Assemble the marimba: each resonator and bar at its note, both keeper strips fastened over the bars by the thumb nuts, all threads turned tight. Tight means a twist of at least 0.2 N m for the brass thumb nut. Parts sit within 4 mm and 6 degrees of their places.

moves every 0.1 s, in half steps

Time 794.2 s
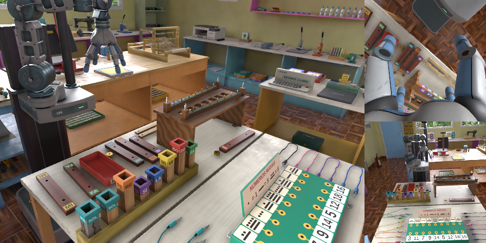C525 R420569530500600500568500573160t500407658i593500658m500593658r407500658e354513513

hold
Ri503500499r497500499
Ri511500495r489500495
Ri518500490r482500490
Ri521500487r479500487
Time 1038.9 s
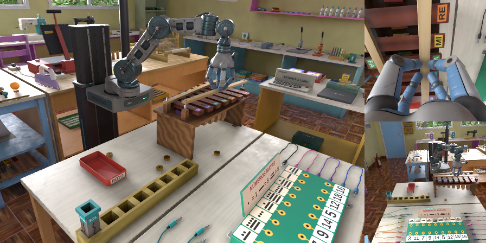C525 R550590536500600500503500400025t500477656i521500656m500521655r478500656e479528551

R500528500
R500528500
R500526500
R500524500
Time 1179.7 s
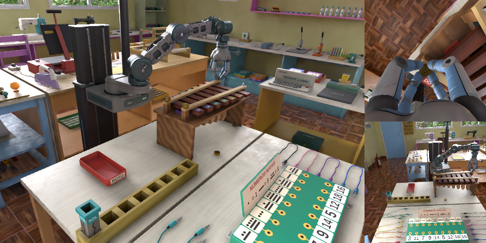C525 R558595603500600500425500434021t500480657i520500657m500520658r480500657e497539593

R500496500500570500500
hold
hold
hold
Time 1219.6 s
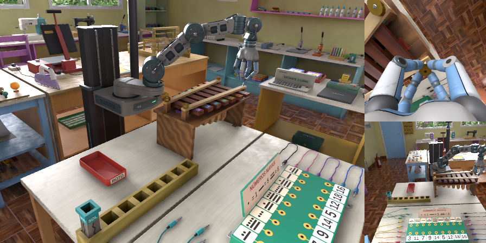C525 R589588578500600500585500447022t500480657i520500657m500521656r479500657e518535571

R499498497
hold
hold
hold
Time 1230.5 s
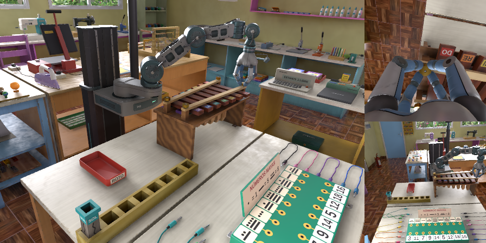C525 R589595577499600500403499475021t500480656i520500657m500520658r480500657e519539572

R498498499498498499500t500506497i490501495m501488494r510500495
R498498499498494499500t500501500i499500500m500501500r499500500
R498498499500466500500t500498500i502500500m500502500r498500500e498500499
R498498499500426500500t500496500i504500500m500504500r496500500
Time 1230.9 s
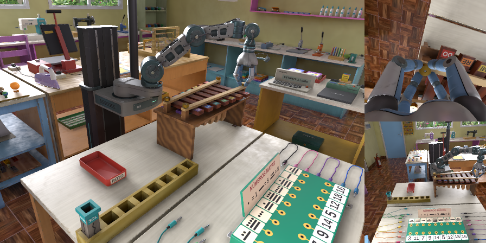C525 R589595577500600500409500459025t500478657i521500657m500523658r477500657e518538572

R498500499500396500500t500496500r497500500
R499500502500386500500t500497500i503500500m500503500
R501500498502388501500
R502498501500392500500i502500500m500502500r499500500e506522468
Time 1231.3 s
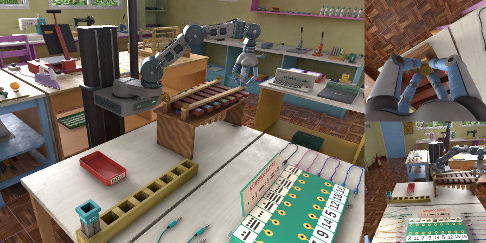C525 R589595578500600500466500406032t500475657i525500657m500526658r475500657e517536570

R501498498500394500500t500499500r499500500
R499502494500392500500r499500500
R499504502502388501500t500499501r499500500
R498502503500386500500
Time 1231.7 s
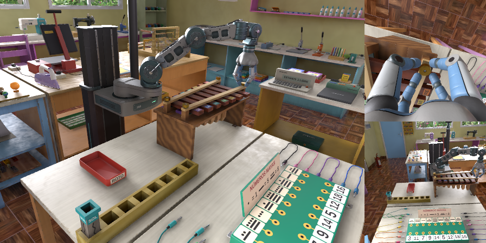C525 R589594578500600500545500411034t500474657i526500657m500527658r474500657e519539566

R499500497500386500500i501500500
R498502496502386501500
R499500502502386501500
R499500502500386500500
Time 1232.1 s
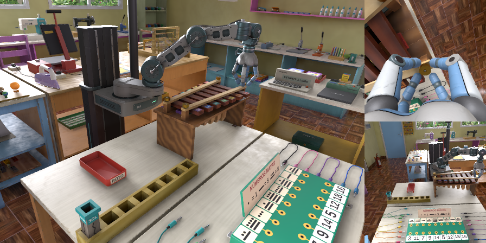C525 R589594578500600500596500473034t500473658i527500657m500527658r473500658e521538566

R499500497500386500500t500499500
R498502499500386500500
R499500502500386500500
R500500500499386502500
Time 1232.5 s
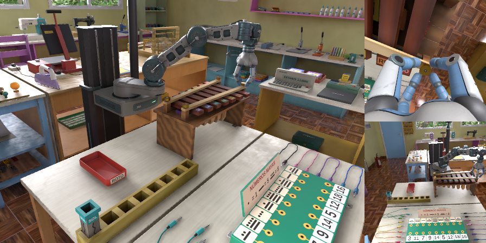C525 R589595577500600501585499553035t500473658i527500657m500527658r473500658e522538567

R500500500499386502500
R500500500500386500500
R501498498500386500500
R501498498498386499500
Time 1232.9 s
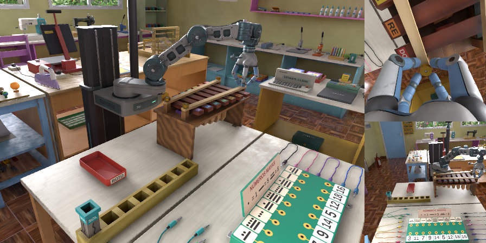C525 R589595577499600501518500598035t500473658i527500657m500527658r473500658e522538570

R501500503498386499500
R500500500500386500500
R498500499500386500500
R500498500500384500500
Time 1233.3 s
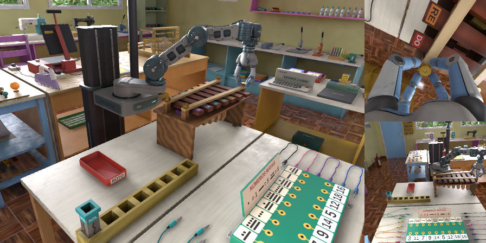C525 R588595577500600500439500579035t500473658i527500657m500527658r473500658e523538570

R501498498500384500500
R500500500500386500500
R500500500500404500500
R501500498500446500500
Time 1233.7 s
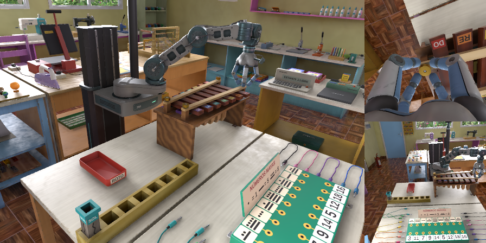C525 R589595577499600500402499518035t500473658i527500657m500527658r473500658e523538571

R500498500500482500500
hold
hold
R500500500501506498500t500504500i497500500m500496500r504500500
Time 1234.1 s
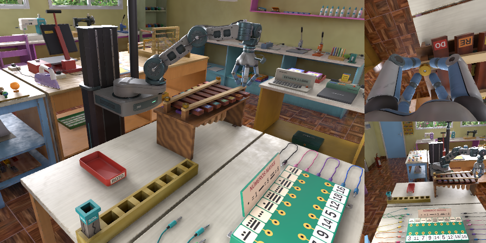C525 R589595577499600500401499515035t500473658i527500657m500527658r473500658e523538571

R500500500501516498500t500506500i496500500m500494500r505500500
R500500500500554500500t500506500i496500500m500494500r505500500
R500500500500592500500t500506500i496500501m500494500r505500500
R500500500500610500500t500506500i496500501m500499500r506500500
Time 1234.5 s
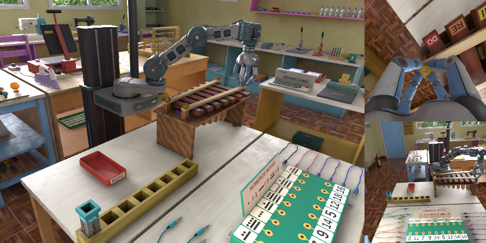C525 R589595577500600500419500558024t500479658i522500658m500522659r479500658e523538570

R499500497500614500500t500501499i495500500m500500499r501500500
R498500499500616500500t500505497i495500497m500492496r506500497
R498500499500616500500t500510495i488500493m500483492r514500493e501496503
R500500500502614501500t500515493i481500489m500476488r521500488
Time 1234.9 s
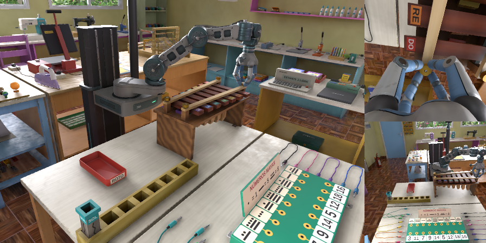C525 R589595577500600500488500599021t500481657i521500657m500521658r480500658e523539569

R500500500500614500500t500515493i479500489m500476488r522500488
R498498499500616500500i480500489
R500498500500616500500
R500498500500616500500
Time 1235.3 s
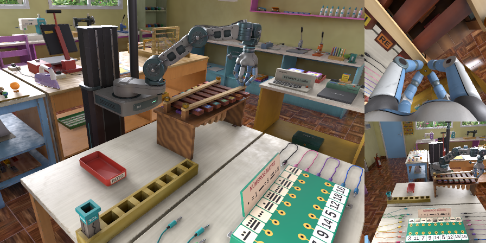C525 R589595577500600500566500575021t500481657i521500657m500520658r481500657e523539569

R500498500500614500500
R500498500501614498500
R500498500501616498500
R500498500501616498500
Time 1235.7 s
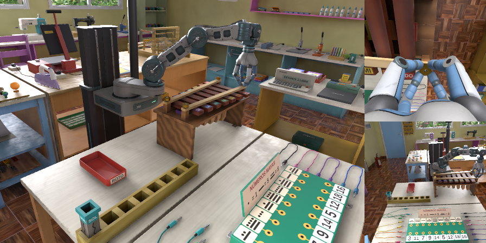C525 R588595577500600500600500502021t500481658i520500657m500520658r481500657e522539567

R500498500500616500500
R501498498500614500500
R501498498501614498500
R501498498501614498500
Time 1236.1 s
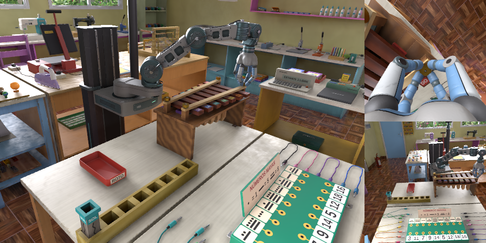C525 R588595577500600500569500427021t500481658i520500657m500520658r480500657e520539566

R501498498501614498500
R501498498500616500500
R501498498500616500500e499502502
R501498498500614500500
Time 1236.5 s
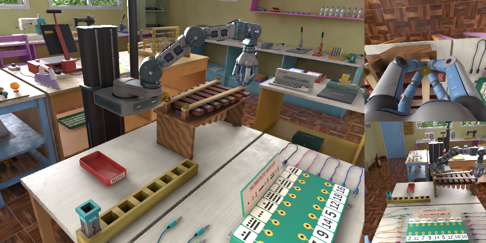C525 R589595578500600500492500400021t500481658i520500657m500520658r480500657e518538566

R501498498498614499500e498518496
R499498497498614499500e499526494
R501498498500614500500
R501498498500614500500e496482526
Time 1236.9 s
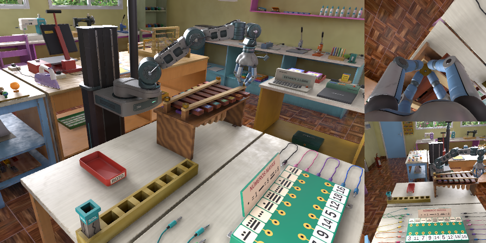C525 R589595578500600500421500439021t500481658i520500657m500520658r480500657e518541567

R501498498500608500500
R499498497498568499500e498486522
R499498497498526499500
hold
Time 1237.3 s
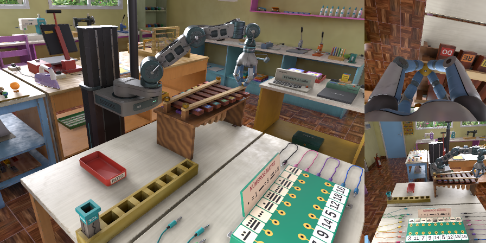C525 R589595578499600500403499476021t500481657i520500657m500521658r480500657e518539571

hold
hold
R499498497501494498500t500507497i490500496m500488495r511500495
R499498497501482498500t500501500i501500500m500501500r501500500e500504500
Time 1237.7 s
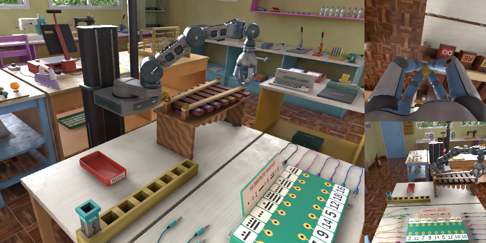C525 R589595577500600500404500474021t500480658i521500657m500521658r480500658e518539571

R499498497500444500500t500498500i502500500m500502500r498500500
R498500499500406500500t500496500i504500500m500504500r496500500
R498500499500388500500t500493499i507500500m500505499r494500499
R499500497500384500500t500493499i507500500m500505499
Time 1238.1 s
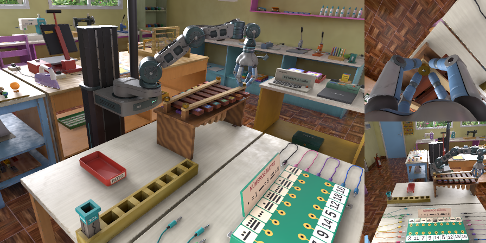C525 R589595577500600500439500421033t500474658i526500657m500526658r474500658e518539569

R501500503500382500500t500495499i502500500m500503499r496500499
R500500500500384500500t500499500m500501500r499500500
R499500497500386500500
R497502501500386500500t500502500m500499500
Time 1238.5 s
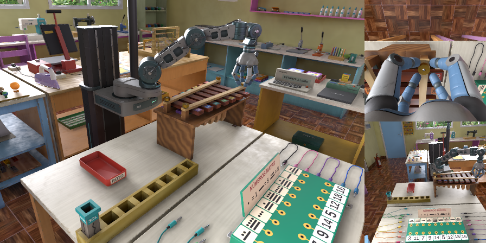C525 R589595577500600500519500402037t500472657i527500657m500528658r472500657e519540566

R498502503500386500500t500501500
R498500499500388500500
R499502497502388501500e516492505
R499502502502386501500
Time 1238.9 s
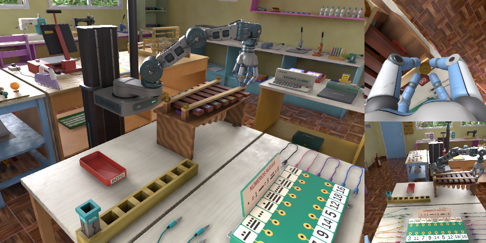C525 R589595577501600500585500448035t500473657i527500657m500527657r472500657e520539565

R500502504500386500500
R497500501499386502500
R498500496499386502500
R499500502500386500500
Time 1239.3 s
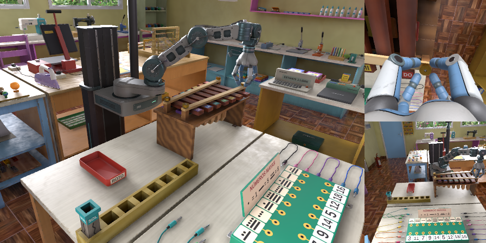C525 R589595577500600500596500529035t500473657i527500657m500527657r472500657e522539567

R500500500500386500500
R499500497500386500500
R499500502499386502500
R500498500500386500500
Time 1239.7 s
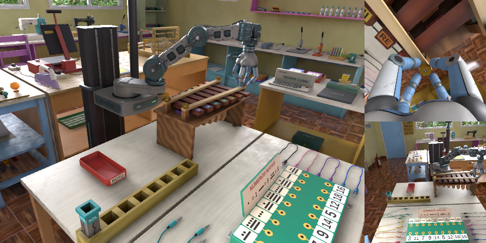C525 R588595577500600500544500590035t500473657i527500657m500527657r472500657e523538569

R500498500500386500500
R500500500498384499500
R500500500498384499500
R501500498500386500500
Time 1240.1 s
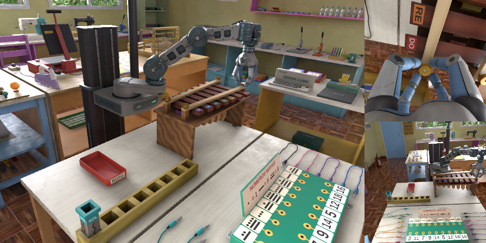C525 R588595577500600500462500593035t500473657i527500657m500527657r472500657e523539570

R501498498500386500500
R502498501500386500500
R500498500500386500500
R500500500500394500500
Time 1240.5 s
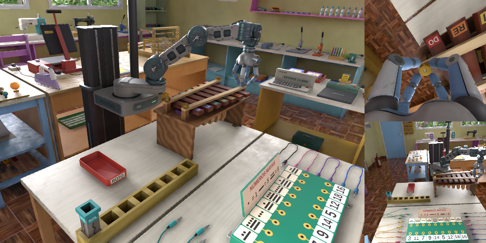C525 R588595577499600500406499535035t500473657i527500657m500527657r472500657e523538571

R500500500500430500500
hold
R500498500
hold
